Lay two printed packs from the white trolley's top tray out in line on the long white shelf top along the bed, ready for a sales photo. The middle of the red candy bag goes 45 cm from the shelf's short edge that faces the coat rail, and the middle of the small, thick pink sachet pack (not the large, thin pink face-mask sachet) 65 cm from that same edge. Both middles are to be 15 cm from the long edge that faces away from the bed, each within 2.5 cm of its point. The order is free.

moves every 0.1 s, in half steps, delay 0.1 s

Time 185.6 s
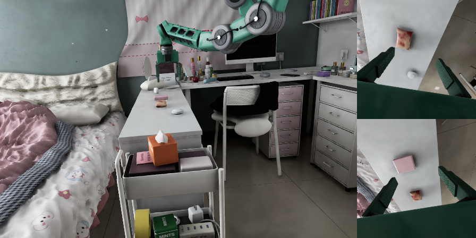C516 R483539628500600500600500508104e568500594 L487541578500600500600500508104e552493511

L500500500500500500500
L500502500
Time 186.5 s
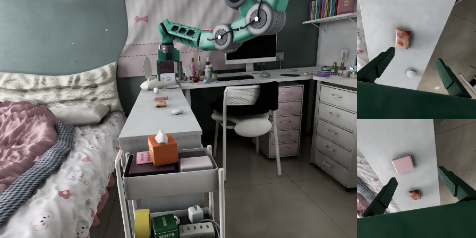C516 R483539628500600500600500508104e568500594 L487541578500600500600500508104e552493511

done
